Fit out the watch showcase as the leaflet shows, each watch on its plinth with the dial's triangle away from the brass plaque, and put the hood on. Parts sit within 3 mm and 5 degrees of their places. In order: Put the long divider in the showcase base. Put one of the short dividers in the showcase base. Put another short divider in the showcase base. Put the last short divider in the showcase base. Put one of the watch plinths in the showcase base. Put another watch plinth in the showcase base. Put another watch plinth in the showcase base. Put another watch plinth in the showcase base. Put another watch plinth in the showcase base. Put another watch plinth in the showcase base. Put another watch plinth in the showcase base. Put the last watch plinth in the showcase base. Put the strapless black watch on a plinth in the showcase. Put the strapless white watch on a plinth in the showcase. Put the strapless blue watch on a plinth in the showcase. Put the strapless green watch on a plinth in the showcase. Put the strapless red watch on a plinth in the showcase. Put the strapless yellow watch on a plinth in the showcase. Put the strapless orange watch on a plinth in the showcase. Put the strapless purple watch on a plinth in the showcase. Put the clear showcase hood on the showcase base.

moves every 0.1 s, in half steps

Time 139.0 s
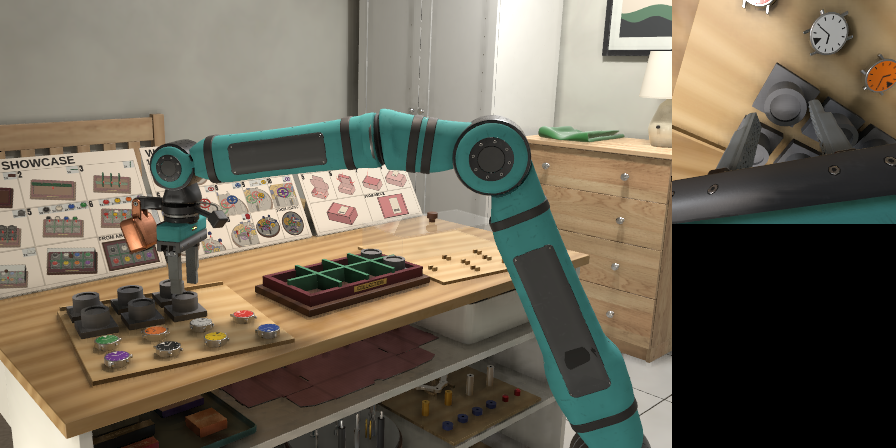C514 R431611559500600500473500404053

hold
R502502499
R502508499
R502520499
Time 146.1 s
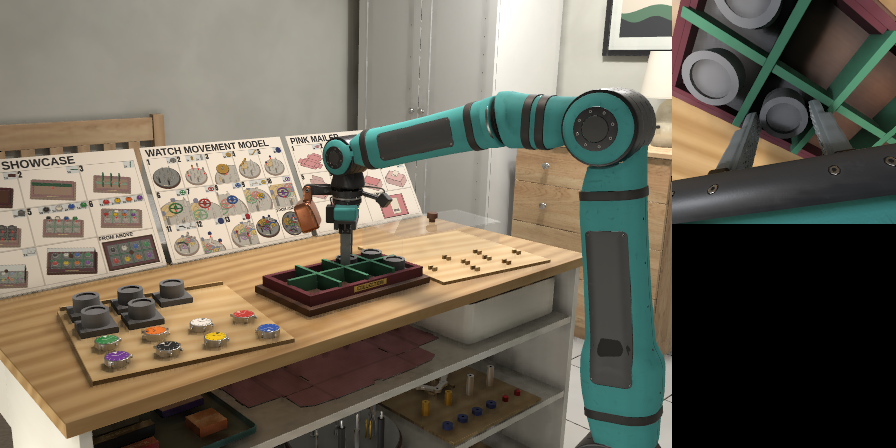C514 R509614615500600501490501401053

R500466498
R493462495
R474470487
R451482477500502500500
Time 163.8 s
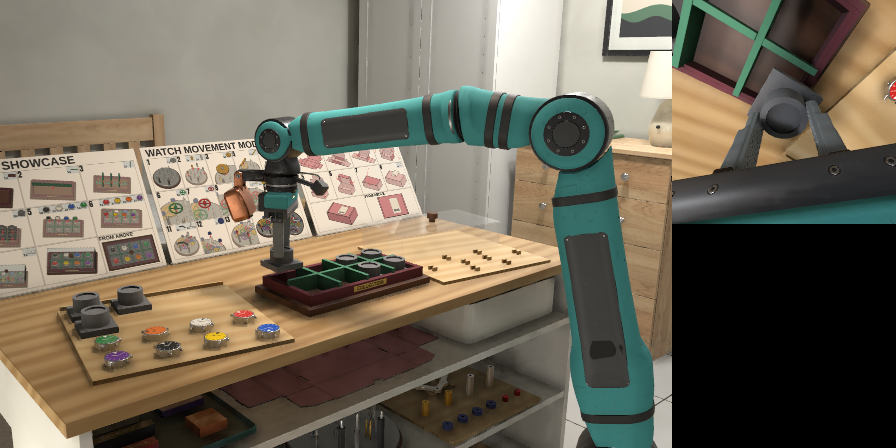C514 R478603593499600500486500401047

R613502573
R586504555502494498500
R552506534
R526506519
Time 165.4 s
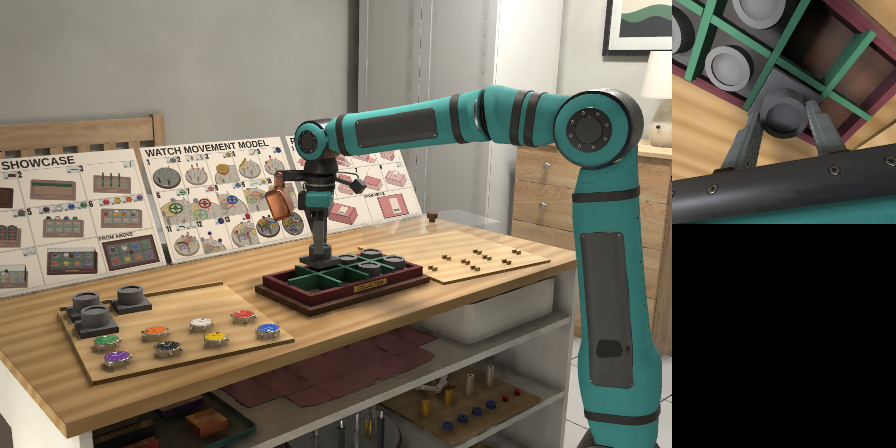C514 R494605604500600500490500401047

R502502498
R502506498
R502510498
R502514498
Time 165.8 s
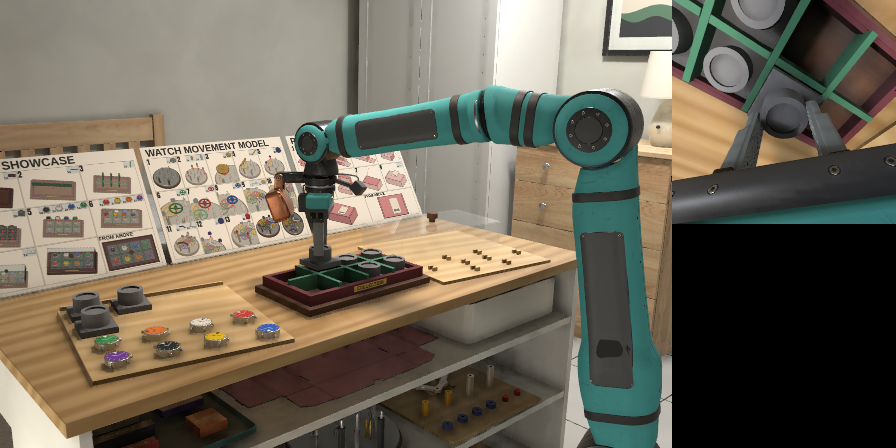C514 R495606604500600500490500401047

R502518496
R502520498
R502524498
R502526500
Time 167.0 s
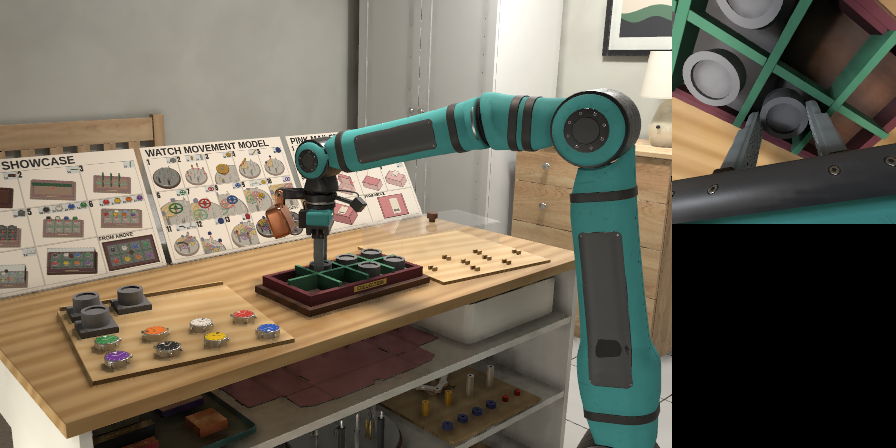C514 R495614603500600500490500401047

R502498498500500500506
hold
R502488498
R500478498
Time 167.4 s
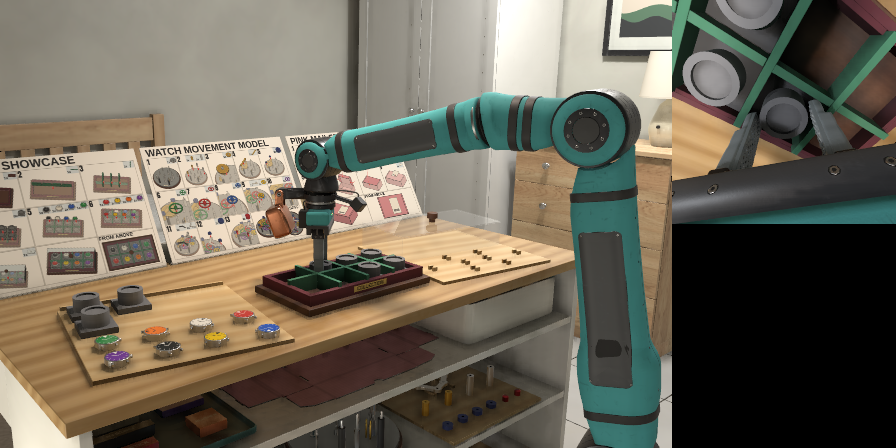C514 R495614603500600500490500401053

R498466498
R491462495
R473470489500502502500
R447482477
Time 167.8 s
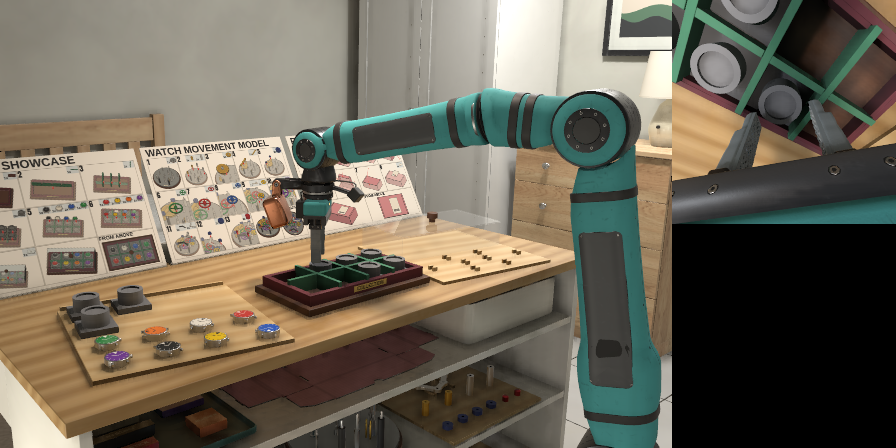C514 R492609602500600500489500401053

R412494463500504500500
R382498451500506500500
R361500444500508500500
R351498438500508500500
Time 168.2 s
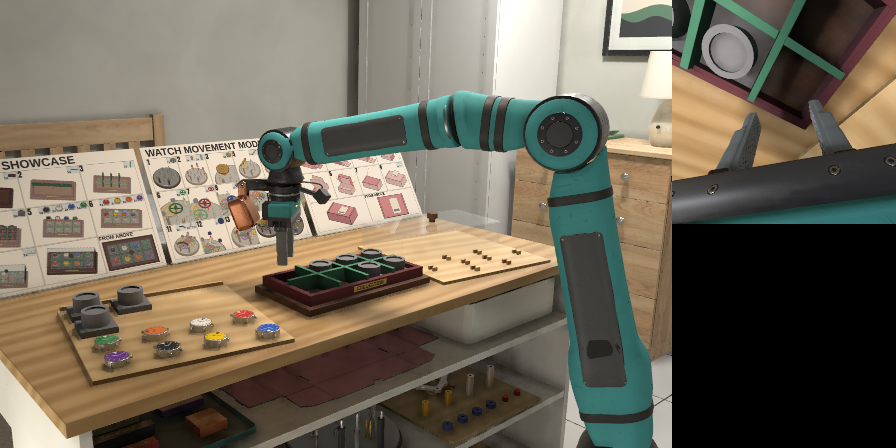C514 R476608596500600501486501401053

R348496436498508500500
R345498436498508502500
R346498438498508502500
R345498438500508502500
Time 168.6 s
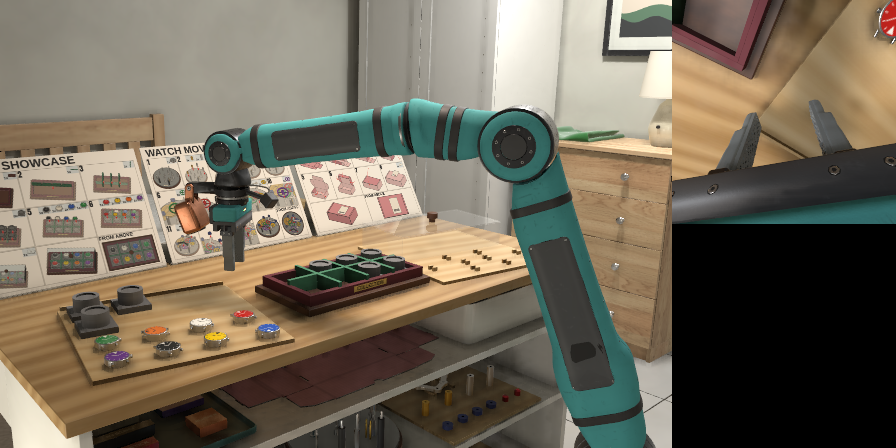C514 R448608585500600500481500402053

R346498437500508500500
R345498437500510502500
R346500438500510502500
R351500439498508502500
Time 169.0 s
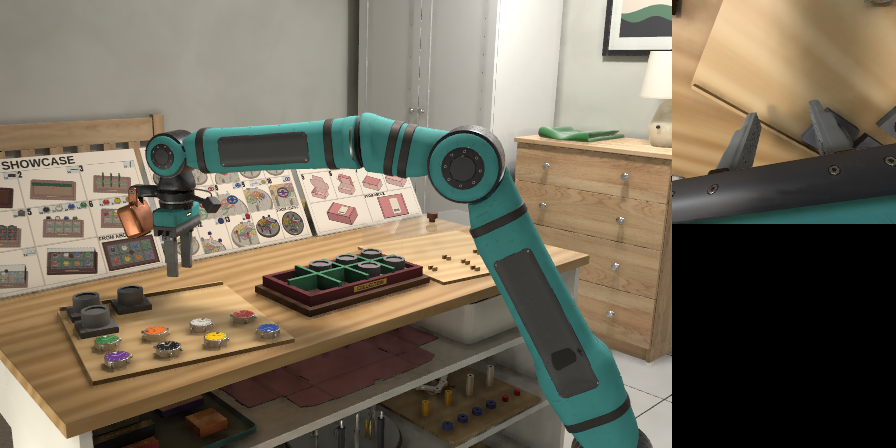C514 R426608576500600501477501403053

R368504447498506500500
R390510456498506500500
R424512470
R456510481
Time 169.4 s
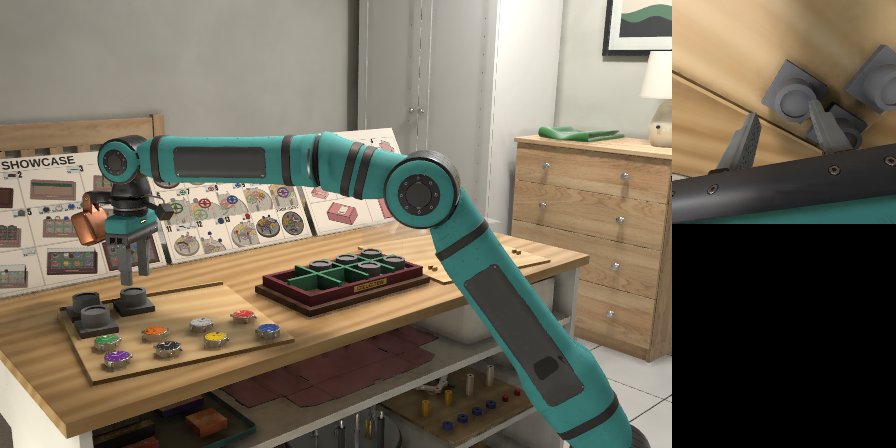C514 R405610568501600500473500404053

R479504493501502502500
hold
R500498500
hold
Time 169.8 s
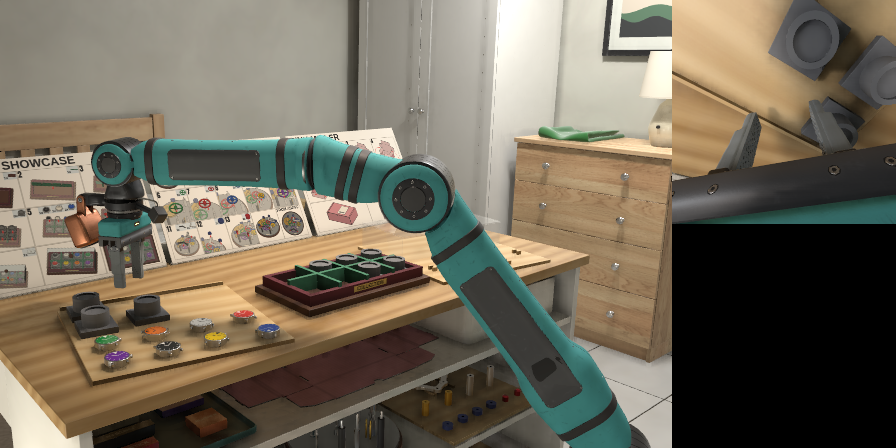C514 R403611567500600500473500404053

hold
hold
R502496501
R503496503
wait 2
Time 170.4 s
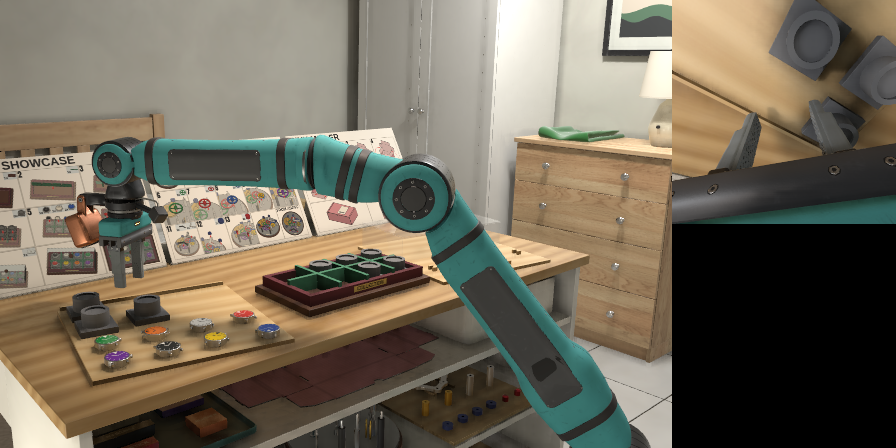C514 R403611567500600500473500404053

hold
R507496496500500500506
R513496488
R529496469500498500500
R544496452
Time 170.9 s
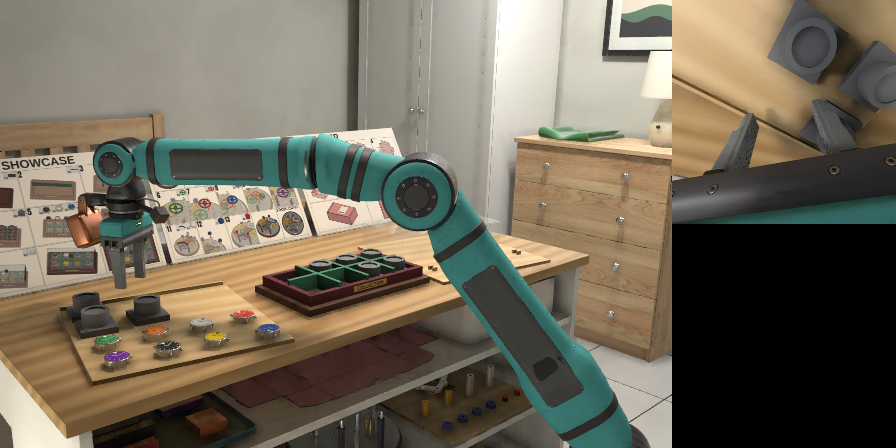C514 R404611566500600500473500404059

R555496439500496500500
R557496436
R546496448
R532498465498498501500
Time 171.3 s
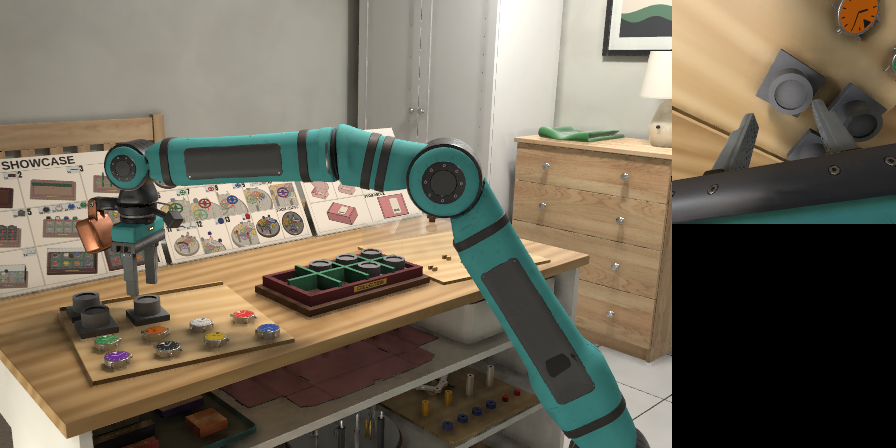C514 R413611556500600501474501403059

hold
hold
hold
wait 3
R502502499
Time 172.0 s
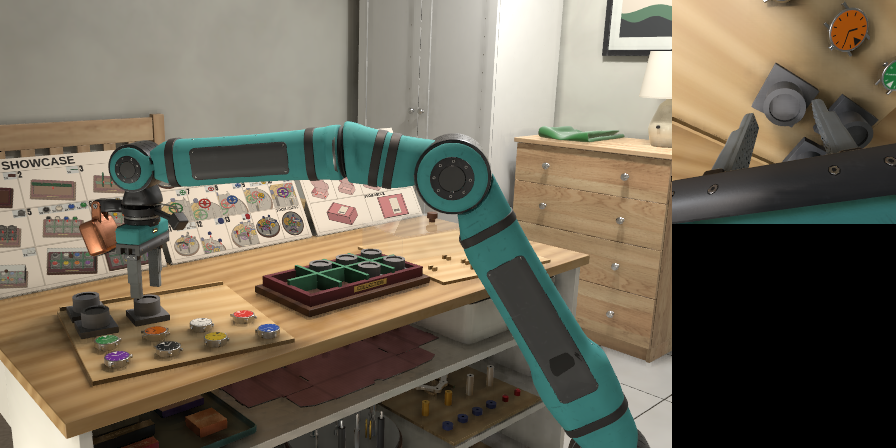C514 R415611554500600500475500403059

R502508499
R502520499
R502528499
R504526499
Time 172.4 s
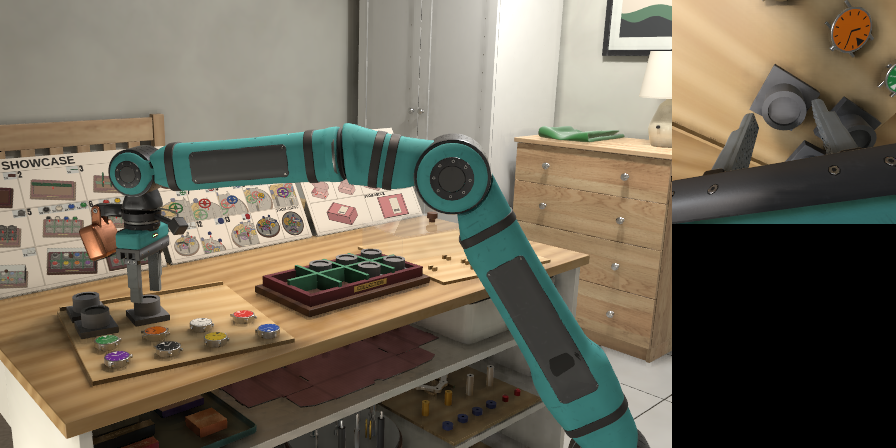C514 R415614553500600500475500403059

R502520499
hold
R502502501
hold
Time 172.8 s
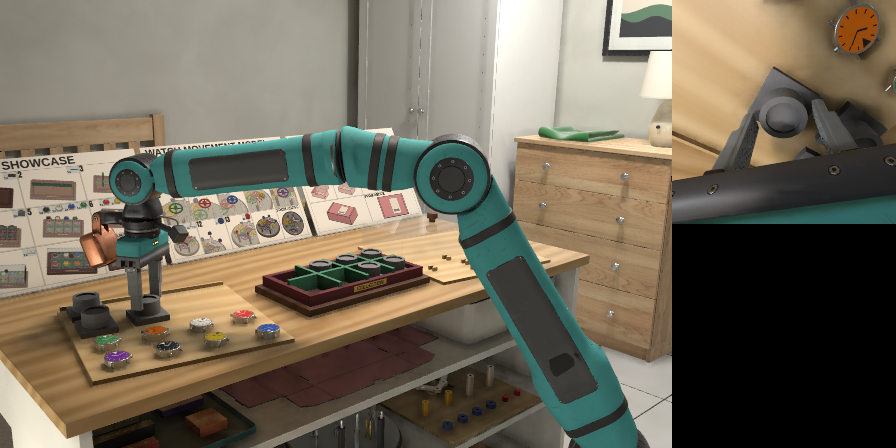C514 R415616553500600500475500403059

hold
hold
R502496501502498499485
hold
hold
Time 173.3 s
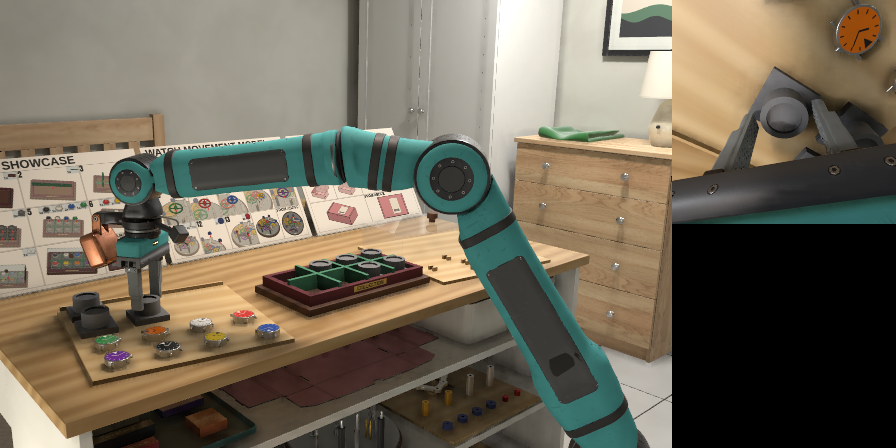C514 R415616553500600500476500403059

hold
hold
hold
hold
R502488500
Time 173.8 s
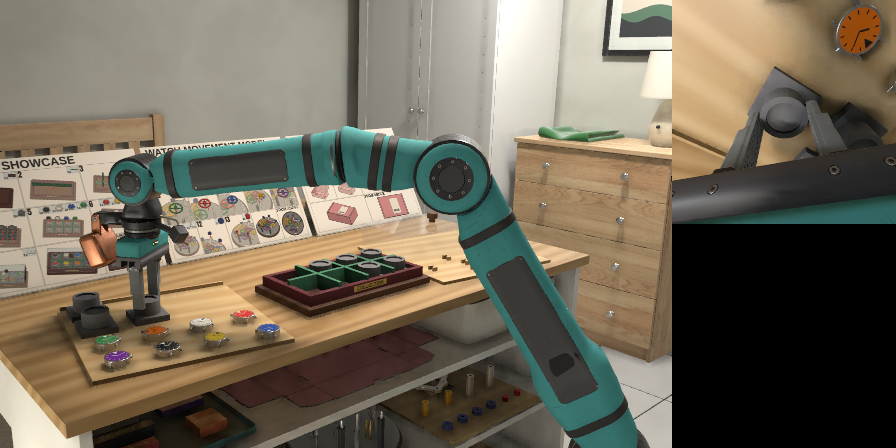C514 R415616553500600501476501403047

R504474499498500500496
R504444501
R511420503
R528416512
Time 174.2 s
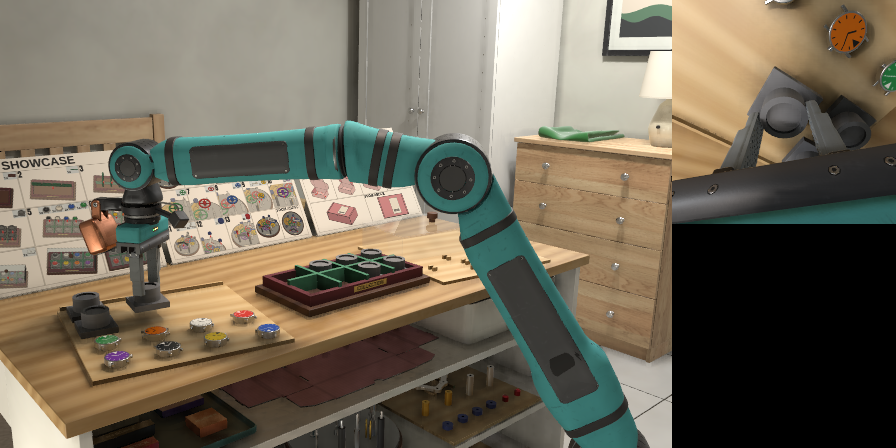C514 R415608553500600500476500403047

R550430520500498500500
R584456533
R614476544500496500500
R636490551500494500500
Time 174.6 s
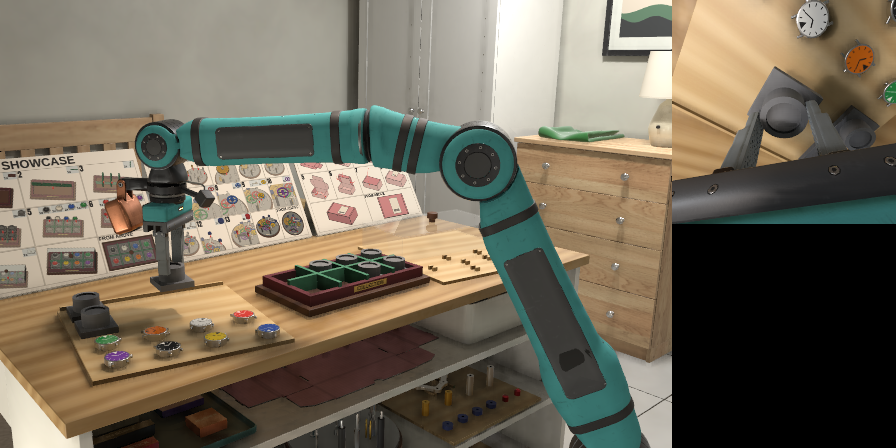C514 R428601559500600500477500403047

R649494555500494500500
R653496558502492500500
R654496559
R653496560502492500500
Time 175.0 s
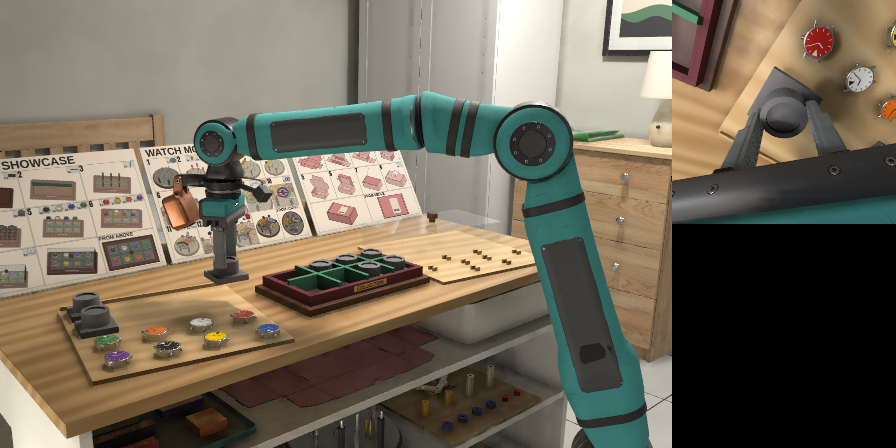C514 R453601568500600500481500402047

R652496560500494500500
R652498559500492500500
R652498557500494500500
R654498558500494500500
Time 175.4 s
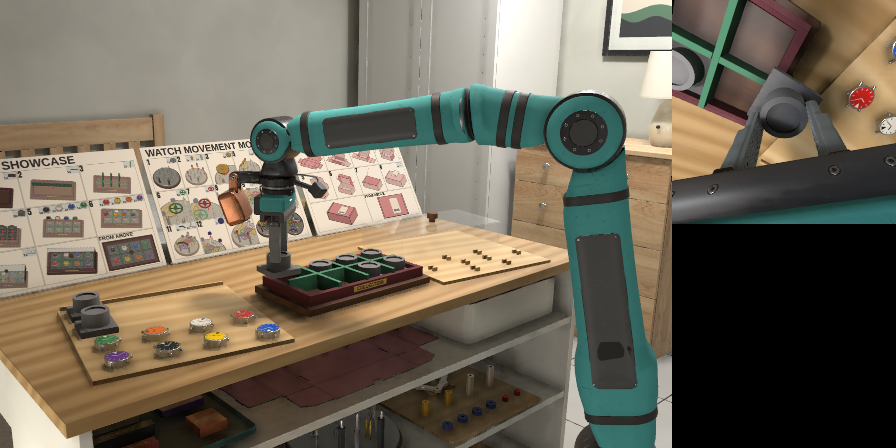C514 R477601578499600500485500401047

R653496557502494498500
R643496554502494498500
R628500549502494498500
R597506536
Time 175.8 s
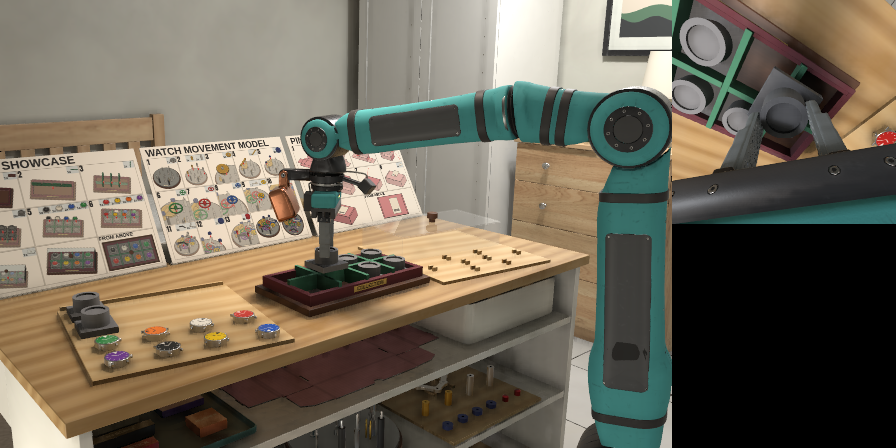C514 R500601586500600500488500401047

R568514526500496500500
R536516514
R517514506
hold
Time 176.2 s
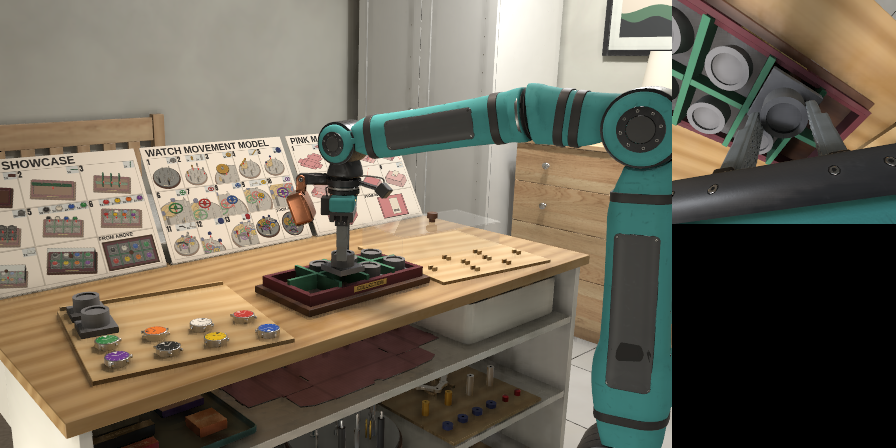C514 R506604589500600500490500401047

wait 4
R502498498
R500498496
hold
hold
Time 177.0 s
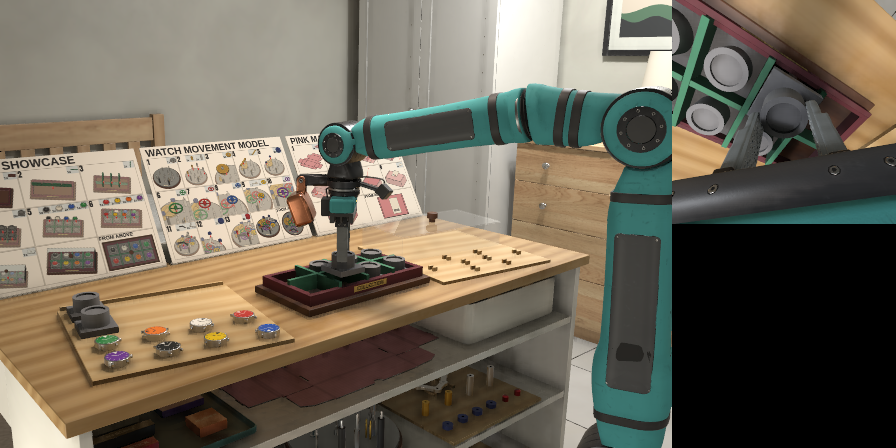C514 R506604589500600500490500401047

hold
R502498500
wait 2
R502500500502500500500
R502502500502498500500
R502506500
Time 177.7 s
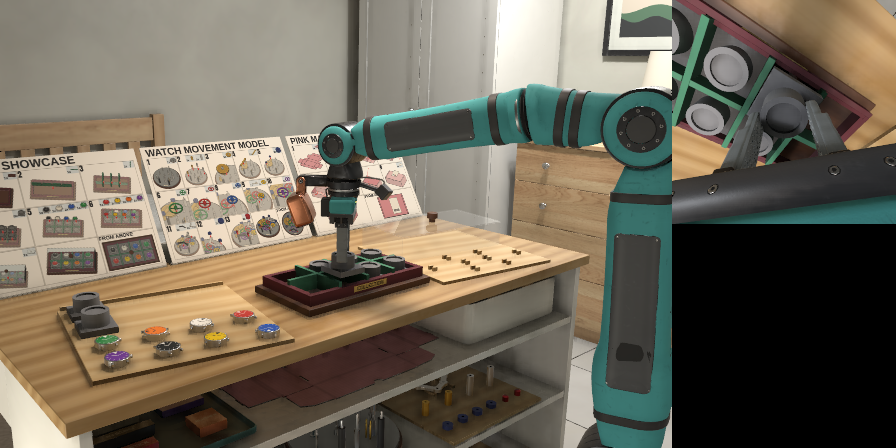C514 R506605589500600500490500400047

R502510498
R500514500
R500518500
R500522502
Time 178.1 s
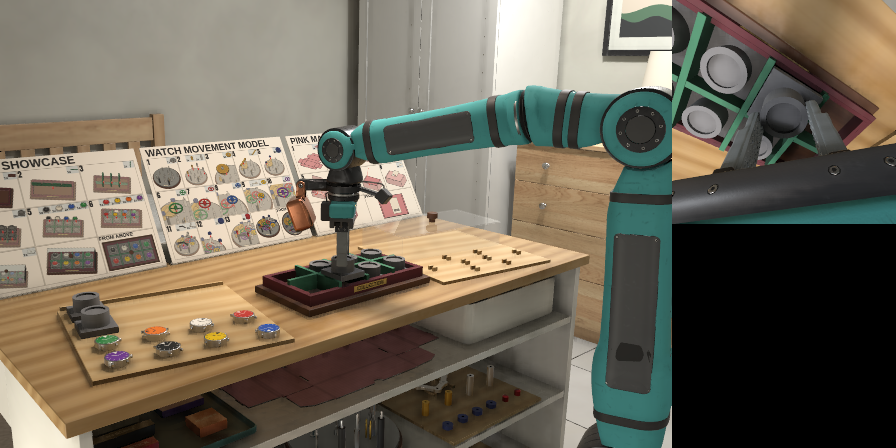C514 R506607589500600501491501400047

R502526500
R502528498
R502526498
R502520498
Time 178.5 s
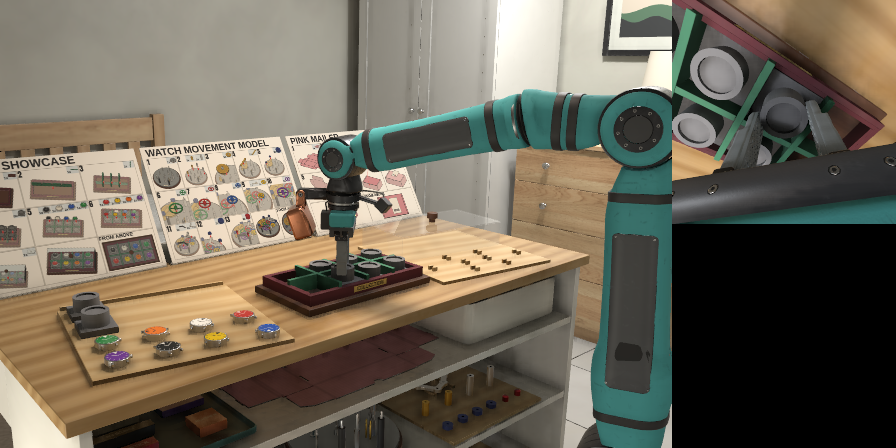C514 R506612589500600501491501400047

R502514500
R502508500
hold
hold
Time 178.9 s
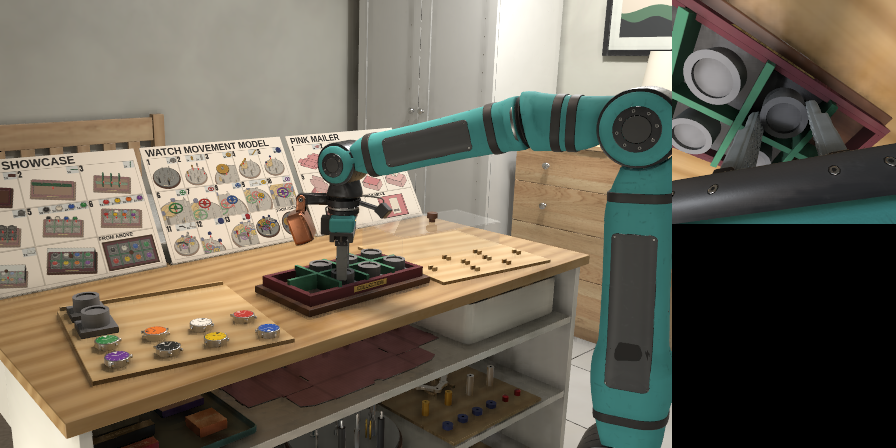C514 R506614589500600501491501400047

hold
R502498498500500500514
R502498498500500500506
hold
hold
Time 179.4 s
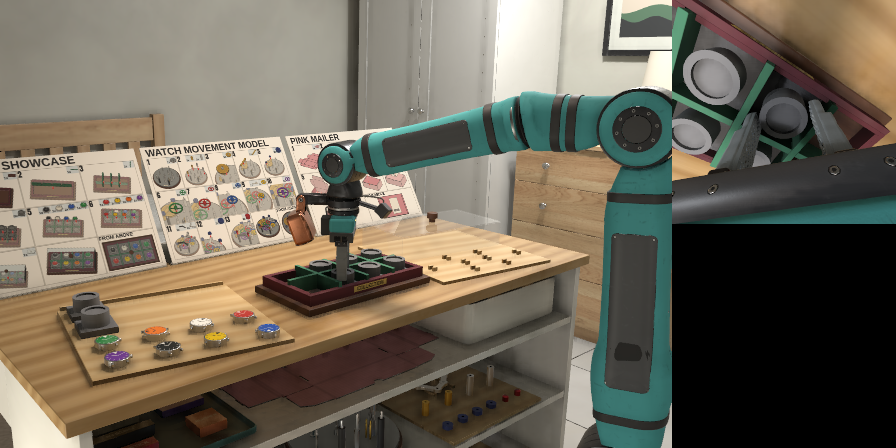C514 R506614589500600501491501400053

R500494500
R500484500500502500500
R500474498
R498464496
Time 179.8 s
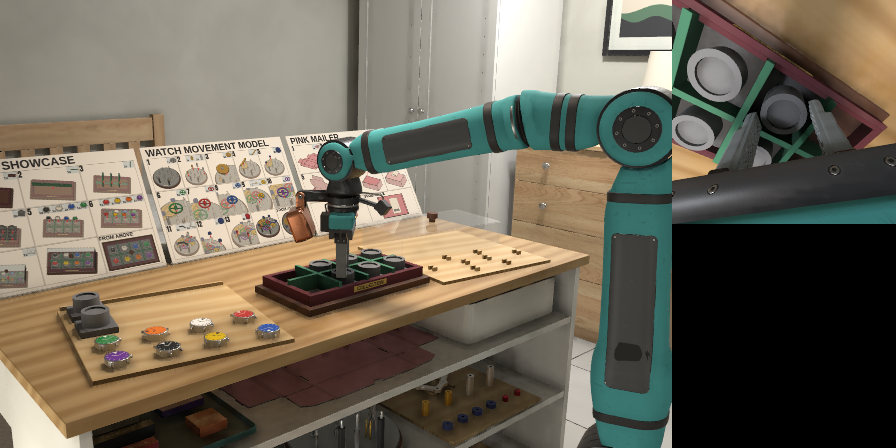C514 R506612589500600501490501400053

R487464491500502500500
R466474483
R436488468500504500500
R402496454500504500500
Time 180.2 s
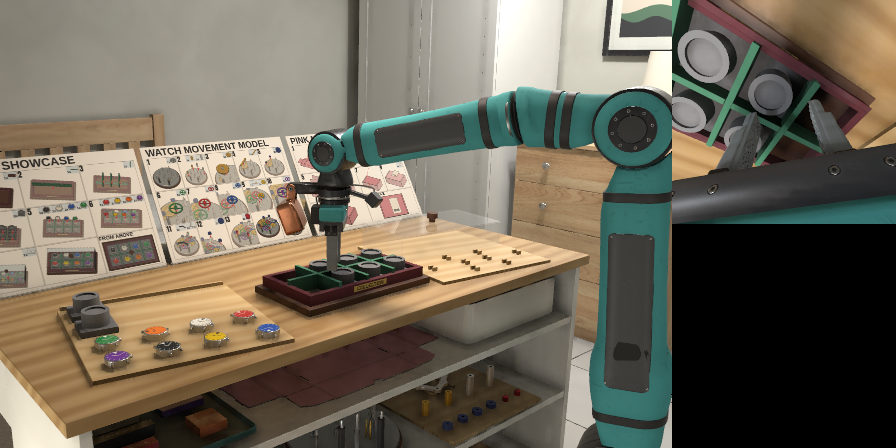C514 R500608586500600501489501401053

R379498443500506500500
R363498436498506500500
R356498432498506500500
R353498431498506502500
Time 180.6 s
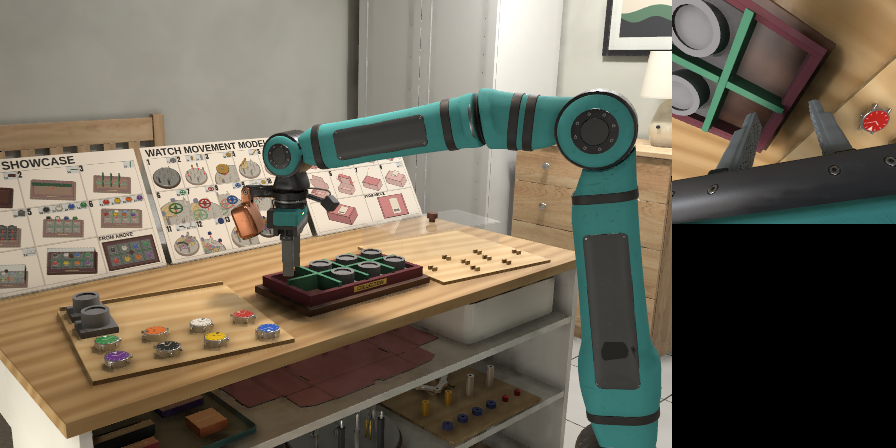C514 R478608576501600500485500401053

R352498431500506502500
R352498430500508502500
R351498431
R352500430498508500500
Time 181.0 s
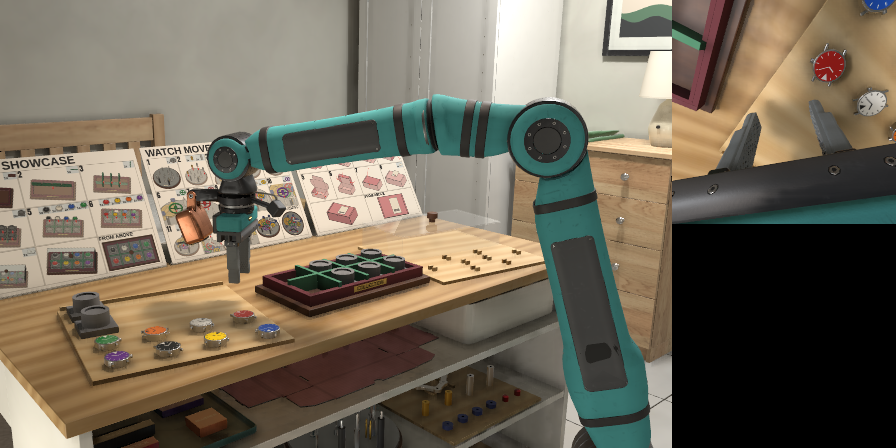C514 R453608565501600501482501402053

R353500432
R352498431498508502500
R353498432500506502500
R352498431500506502500
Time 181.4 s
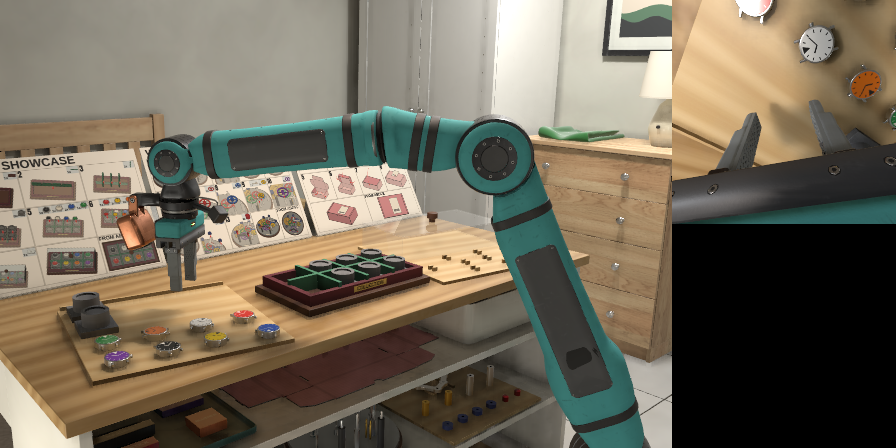C514 R429608554500600501478501403053

R355498432500506500500
R355500433499506502500
R367502438499506502500
R383508447499506502500
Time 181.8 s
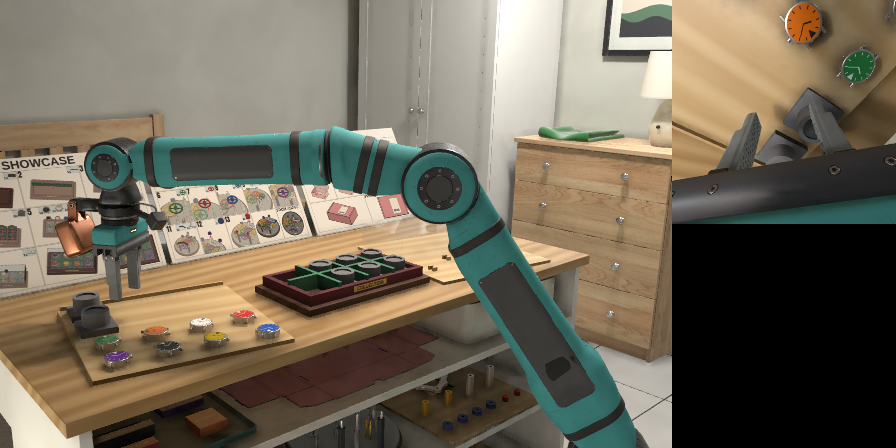C514 R405609543500600500474500403053

R413512461
R444512476500504500500
R472508487
hold
